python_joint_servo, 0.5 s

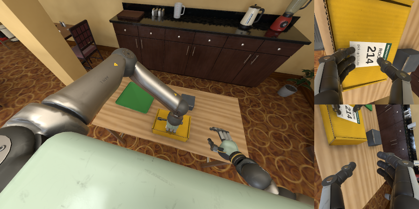R joints 41 86 -111 141 34 -27 70, 379 -234 217, 73 36 -59, 66 -13 74, 50, tips 0 -35 145, 23 33 147, 0 33 146, -23 32 146. L joints 87 3 -122 105 -63 -29 11, 436 -6 119, 30 0 -95, 95 -1 30, 51, tips 0 34 145, 23 -35 147, 0 -35 147, -23 -35 147. Torso joints 866. Base. Head 16 56. Camera 122 16 800, 54 15 -83, 27 -96 0
right.servo_j([0.714, 1.503, -1.940, 2.461, 0.590, -0.467, 1.223])
right.gripper.move(0.050)
right.move_thumb(0.000, -0.035, 0.145)
right.move_index(0.023, 0.033, 0.147)
right.move_middle(0.000, 0.033, 0.146)
right.move_ring(-0.023, 0.032, 0.146)
left.servo_j([1.511, 0.054, -2.128, 1.838, -1.097, -0.504, 0.190])
left.gripper.move(0.051)
left.move_thumb(0.000, 0.034, 0.145)
left.move_index(0.023, -0.035, 0.147)
left.move_middle(0.000, -0.035, 0.147)
left.move_ring(-0.023, -0.035, 0.147)
torso.move(0.866)
base.move(0.000, 0.000, 0.000)
head.move(0.271, 0.979)

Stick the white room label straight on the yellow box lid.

right.servo_j([0.713, 1.500, -1.941, 2.461, 0.592, -0.469, 1.220])
right.move_ring(-0.023, 0.033, 0.146)
left.servo_j([1.644, 0.260, -2.101, 2.097, -1.153, -0.491, 0.218])
left.gripper.move(0.050)
left.move_thumb(0.000, 0.033, 0.145)
left.move_index(0.023, -0.034, 0.147)
left.move_middle(0.000, -0.034, 0.147)
left.move_ring(-0.023, -0.033, 0.147)
